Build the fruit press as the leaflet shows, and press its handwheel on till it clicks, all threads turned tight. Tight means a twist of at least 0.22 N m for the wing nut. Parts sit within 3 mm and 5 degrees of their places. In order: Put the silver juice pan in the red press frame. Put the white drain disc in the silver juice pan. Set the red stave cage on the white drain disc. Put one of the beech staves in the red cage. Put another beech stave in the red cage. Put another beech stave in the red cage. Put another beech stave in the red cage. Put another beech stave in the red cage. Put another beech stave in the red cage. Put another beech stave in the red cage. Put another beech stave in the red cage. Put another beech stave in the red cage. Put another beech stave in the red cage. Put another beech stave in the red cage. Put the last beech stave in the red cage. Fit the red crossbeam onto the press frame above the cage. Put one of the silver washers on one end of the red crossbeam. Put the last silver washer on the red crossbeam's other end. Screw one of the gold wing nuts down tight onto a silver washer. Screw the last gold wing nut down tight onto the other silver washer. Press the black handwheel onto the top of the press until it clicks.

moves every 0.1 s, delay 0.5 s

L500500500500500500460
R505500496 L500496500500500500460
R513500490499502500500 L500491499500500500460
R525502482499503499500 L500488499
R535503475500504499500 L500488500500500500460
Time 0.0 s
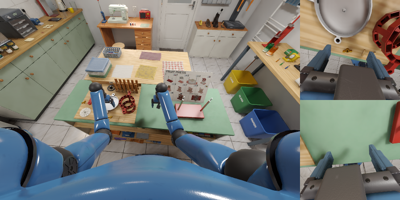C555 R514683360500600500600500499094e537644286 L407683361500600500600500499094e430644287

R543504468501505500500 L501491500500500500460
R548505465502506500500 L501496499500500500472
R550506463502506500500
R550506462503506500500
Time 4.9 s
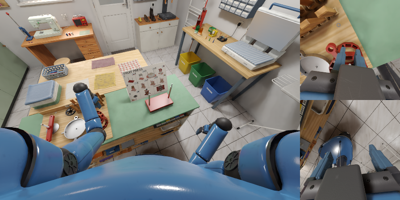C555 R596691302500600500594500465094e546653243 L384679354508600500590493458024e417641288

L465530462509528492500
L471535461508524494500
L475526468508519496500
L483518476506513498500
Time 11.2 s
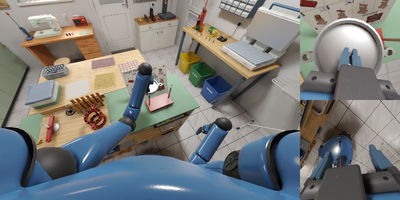C555 R596691302500600500594500465094e546653243 L497645385500594534600500498009e469629303

L505503501
hold
hold
hold
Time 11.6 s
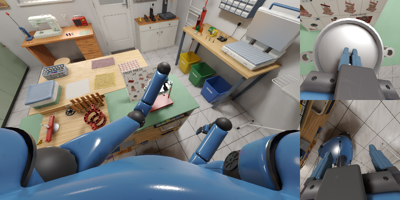C555 R596691302500600500594500465094e545653243 L515648388495594534599501513009e478622306

hold
hold
hold
L500498499
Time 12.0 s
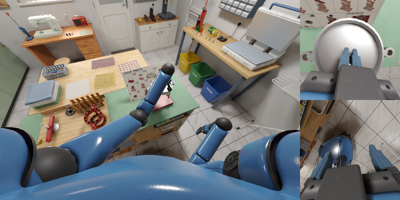C555 R596691302500600500594500465094e546653243 L518650388495594533599500515009e479622306

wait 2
L499498499504500500500
L499499499507501501500
L500502499507502501500
L500506499506501501500
L500512499
L500519498501501500500
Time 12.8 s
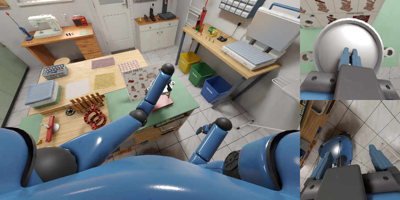C555 R596691302500600500594500465094e546653243 L518650388495593535599500515009e479623305

L500522499
L500516500500500500500
L500514500
L500515499
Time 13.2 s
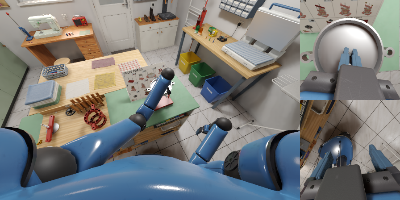C555 R596691302500600500594500465094e546653243 L518651389494590544599500513009e478626302

L500525498
L499534499
L499542499
L500544499
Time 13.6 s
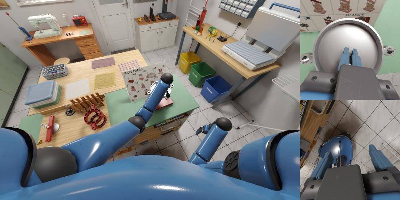C556 R596691302500600500594500465094e546653243 L518661388494590543599500513009e477629299

L500545499
L500543499
L500537499
L500529499
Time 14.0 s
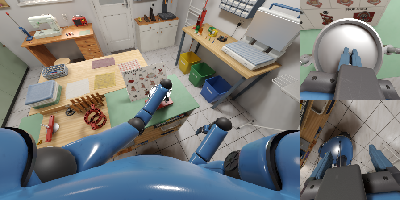C555 R596691302500600500594500465094e546653243 L518673388494590544599500513009e476631298

L500520499
L500513499
L500506499
hold
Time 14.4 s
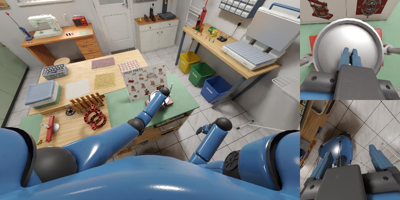C555 R596691302500600500594500465094e546653243 L518695388494590543599500513009e476631298

hold
L500499500500500500515
hold
hold
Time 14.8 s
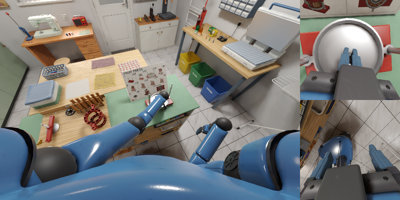C555 R596691302500600500594500465094e546653243 L518703388494590544599500513009e476629299

hold
L499501499
hold
L500498499
L500490500
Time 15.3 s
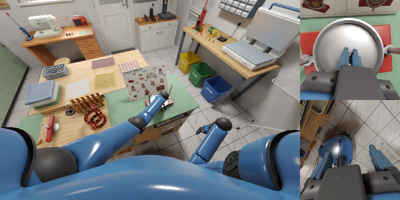C555 R596691302500600500594500465094e546653243 L518702388495590544599500513024e477629299

L499480501499500500500
L492472507495501502500
L484467514492502504500
L473464519489503504500
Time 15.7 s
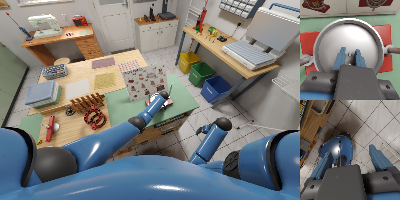C555 R596691302500600500594500465094e546653243 L517702388494590543599500513024e476629299

L461466520488503504500
L450472512491501503500
L442479500495498501500
L438487492498495500500
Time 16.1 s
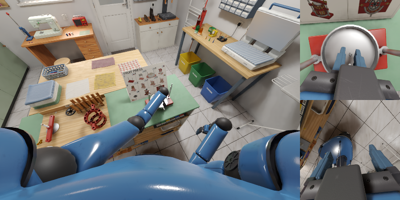C555 R596691302500600500594500465094e546653244 L514691392493592538599503511024e476627303

L436493491500492500503
L436498494499489501500
L436502497499487501504
L436504499498486502500
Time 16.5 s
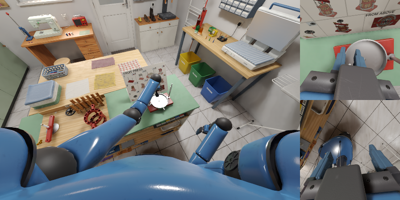C556 R596691302500600500594500465094e545653243 L494679396490596525599508509024e467626308

L435503498498486502500
L435501496498486501500
L435500492499485501500
L436499488499486501500
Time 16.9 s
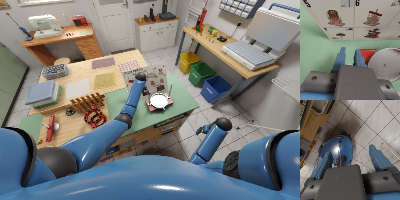C555 R596691302500600500594500465094e546653244 L466677394486596523597508524027e455633304

L438498485500487501504
L439497482500487501500
L440497479500487501505
L442496476501488500500
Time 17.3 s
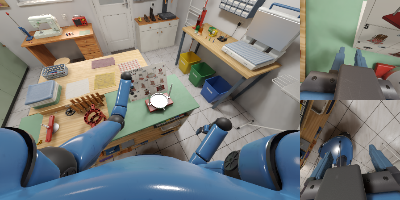C555 R596691302500600500594500465094e546653243 L437678392480597516589511544028e444635304

L443496472502488500500
L444495469503488500500
L446496466503488500500
L447501466504489501500
